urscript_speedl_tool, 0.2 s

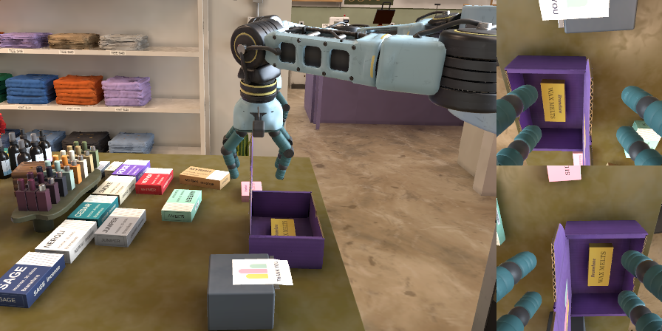R 41 280 1051, 0 98 -18, 100 -1 -3, 64, tips 19 -40 131, 19 40 131, -19 41 131, -19 -40 131. L 21 277 746, 1 98 17, -100 1 2, 64, tips 19 40 131, 19 -40 131, -19 -40 131, -19 40 131. Base. Camera 512, 1 35 94, 100 -2 0

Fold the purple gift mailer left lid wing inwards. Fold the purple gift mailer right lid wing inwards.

speedl(in_tool([0.001, -0.022, 0.005, 0.00, 0.00, 0.00]), a=5) # right
rq_move(108) # right
set_thumb([0.000, 0.000, 0.000]) # right
set_index([0.000, 0.000, 0.000]) # right
set_middle([0.000, 0.000, 0.000]) # right
set_ring([0.000, 0.000, 0.000]) # right
speedl(in_tool([-0.005, 0.008, 0.006, 0.00, 0.00, 0.00]), a=5) # left
rq_move(109) # left
set_thumb([0.000, 0.000, 0.000]) # left
set_index([0.000, 0.000, 0.000]) # left
set_middle([0.000, 0.000, 0.000]) # left
set_ring([0.000, 0.000, 0.000]) # left
set_base([0.000, 0.000, 0.00])
